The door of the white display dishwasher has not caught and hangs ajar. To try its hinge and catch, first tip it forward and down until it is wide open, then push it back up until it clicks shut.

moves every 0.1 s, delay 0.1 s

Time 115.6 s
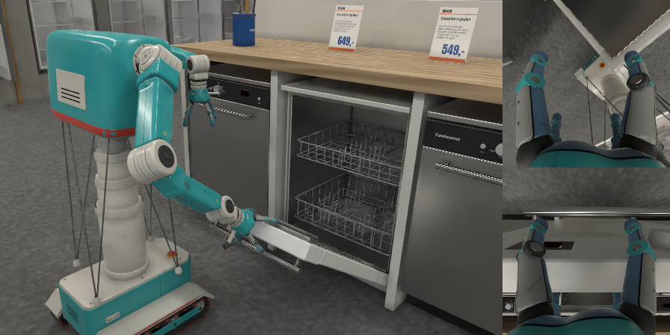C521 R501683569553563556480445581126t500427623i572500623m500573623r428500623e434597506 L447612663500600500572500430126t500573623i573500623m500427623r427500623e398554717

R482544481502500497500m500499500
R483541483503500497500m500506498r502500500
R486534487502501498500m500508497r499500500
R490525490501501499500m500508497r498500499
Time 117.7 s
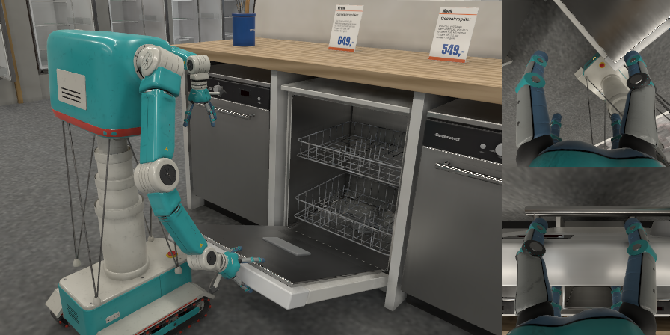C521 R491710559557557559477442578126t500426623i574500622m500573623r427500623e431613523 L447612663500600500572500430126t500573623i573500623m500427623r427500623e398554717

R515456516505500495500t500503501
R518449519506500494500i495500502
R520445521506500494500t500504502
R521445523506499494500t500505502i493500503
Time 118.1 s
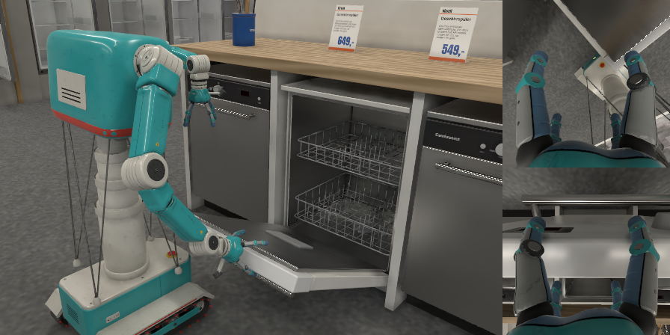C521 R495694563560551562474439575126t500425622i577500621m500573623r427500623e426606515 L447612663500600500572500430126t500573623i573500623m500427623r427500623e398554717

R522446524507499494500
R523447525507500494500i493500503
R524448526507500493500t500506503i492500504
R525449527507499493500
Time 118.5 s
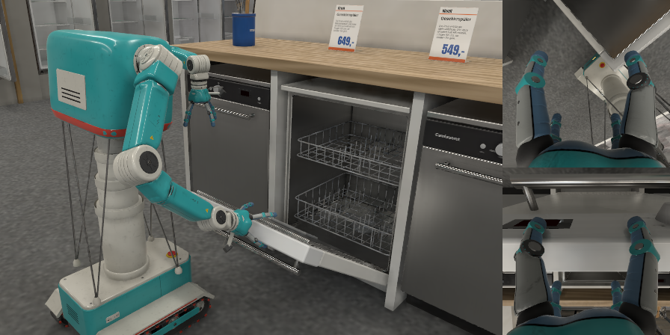C521 R503672571563542565470436571126t500425622i576500622m500573623r427500623e424599508 L447612663500600500572500430126t500573623i573500623m500427623r427500623e398554717

R527450528508499493500i490500504
R528451529508500493500t500508503
R529451531508500492500i489500504
R530453532508499492500t500509503i488500505
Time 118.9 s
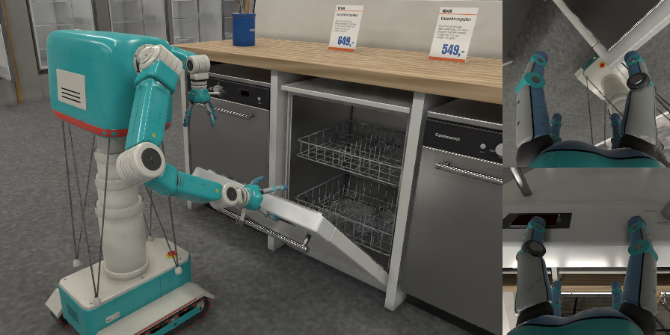C521 R512653581566532568466433565126t500425622i577500622m500573623r427500623e427598507 L447612663500600500572500430126t500573623i573500623m500427623r427500623e398554717

R530455533508499492500i487500505
R531456534507500492500t500509503i487500505
R532458535507500492500
R533460535508499493500t500509503i487500504
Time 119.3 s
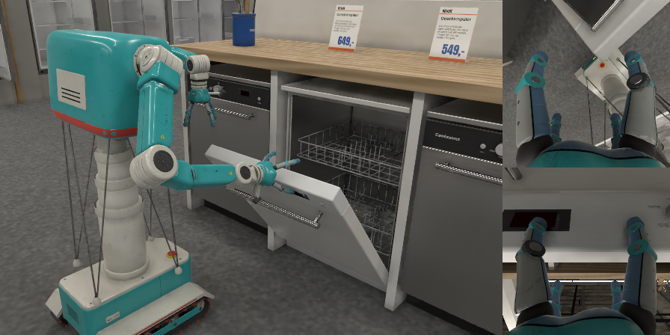C521 R524635593568521570460431560126t500426623i575500622m500573623r427500623e436601510 L447612663500600500572500430126t500573623i573500623m500427623r427500623e398554717

R534462536508499493500i487500504
R535464537508500492500t500508503i487500504
R536465538508500492500
R536467538508500493500
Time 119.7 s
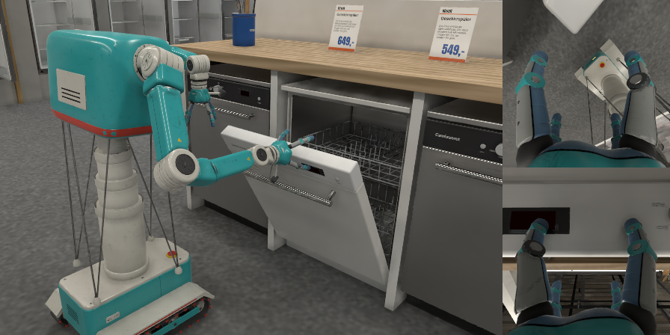C521 R537620607569509572454429554126t500428623i573500623m500573623r427500623e449607518 L447612663500600500572500430126t500573623i573500623m500427623r427500623e398554717

R537470539507500493500
R537473539507500493500t500506502
R538475540507500493500
R538477540507500493500t500505502i490500503
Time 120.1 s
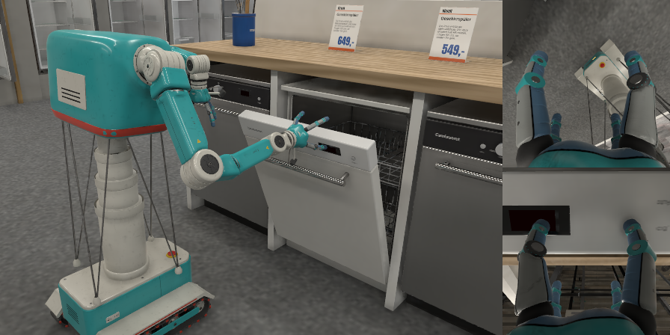C521 R552608622570496572448429547126t500429624i571500624m500573623r427500623e464612533 L447612663500600500572500430126t500573623i573500623m500427623r427500623e398554717

R538479541507500493500t500504501i491500503
R539481541507500493500t500503501i492500503
R539484541507500493500t500502501i493500503
R539485541507500494500
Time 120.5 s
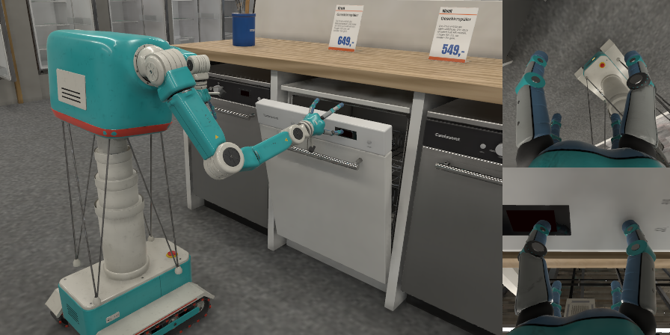C521 R568600639569484571441430541126t500430624i570500624m500573623r427500623e478612552 L447612663500600500572500430126t500573623i573500623m500427623r427500623e398554717

R537488539505500495500t500501500i494500502
R533489536504500497500t500500499i495500502
R526491528t500499499i496500501
R518493521i497500501
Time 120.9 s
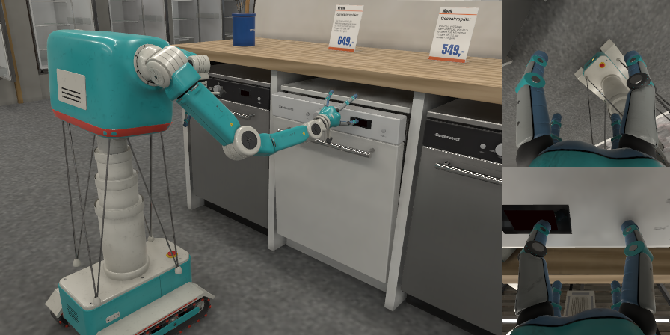C521 R584596655567475570437431536126t500430624i569500625m500573623r427500623e490604575 L447612663500600500572500430126t500573623i573500623m500427623r427500623e398554717

R512497513500501499500t500497499i500500499
R507498508i505500498
R504498503i506500498
Ri505500498
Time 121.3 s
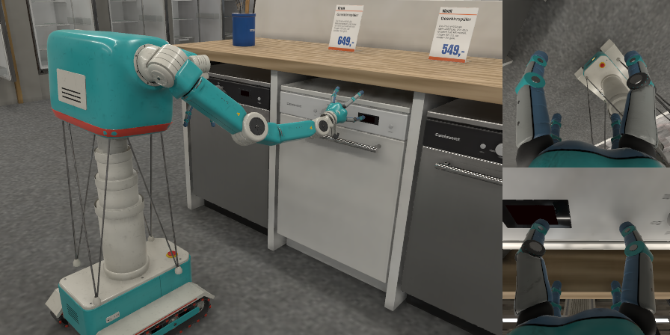C521 R590595662567474570436432536126t500428623i567500625m500573623r427500623e494598585 L447612663500600500572500430126t500573623i573500623m500427623r427500623e398554717

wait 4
R499498499
hold
hold
hold
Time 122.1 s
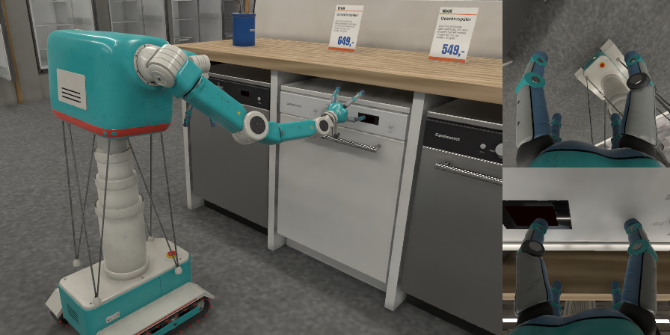C521 R590595662567474569436432536126t500428623i572500623m500573623r427500623e495597585 L447612663500600500572500430126t500573623i573500623m500427623r427500623e398554717

R494498494
R488498487
R479498477
R471498470
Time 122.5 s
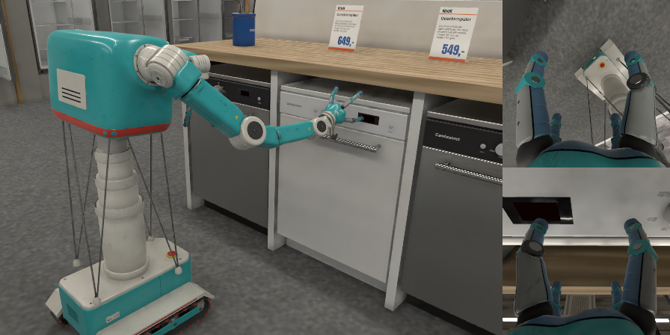C521 R587595658567474569436432536126t500428623i572500623m500573623r427500623e493600581 L447612663500600500572500430126t500573623i573500623m500427623r427500623e398554717

R465499464
R463498462
R464498464
R468498467
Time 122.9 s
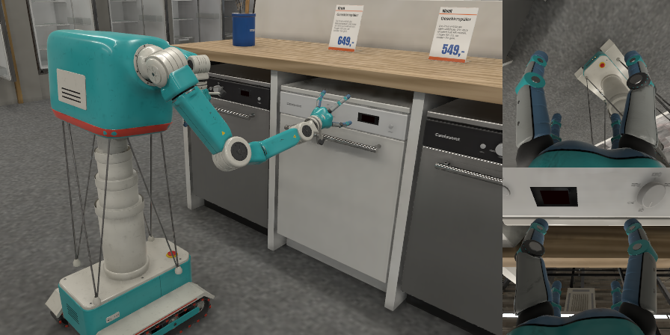C521 R572595643567474569437432536126t500428623i572500623m500573623r427500623e481611562 L447612663500600500572500430126t500573623i573500623m500427623r427500623e398554717

R476498476
R485498485
R493498493
hold
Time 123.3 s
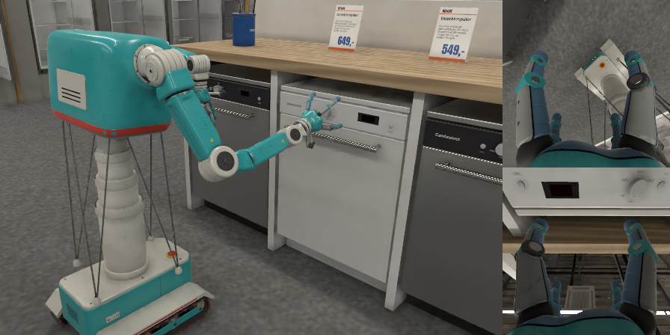C521 R563595633567474569436432536126t500428623i572500623m500573623r427500623e472615550 L447612663500600500572500430126t500573623i573500623m500427623r427500623e398554717

hold
hold
hold
hold
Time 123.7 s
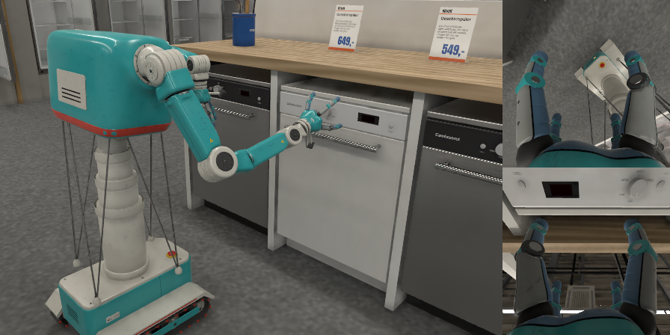C521 R563595633567474569436432536126t500428623i572500623m500573623r427500623e471615550 L447612663500600500572500430126t500573623i573500623m500427623r427500623e398554717

hold
hold
R499499499
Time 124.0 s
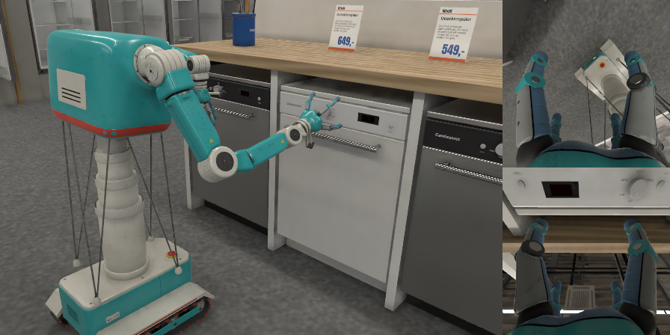C521 R563595633567474569436432536126t500428623i572500623m500573623r427500623e471615550 L447612663500600500572500430126t500573623i573500623m500427623r427500623e398554717

done
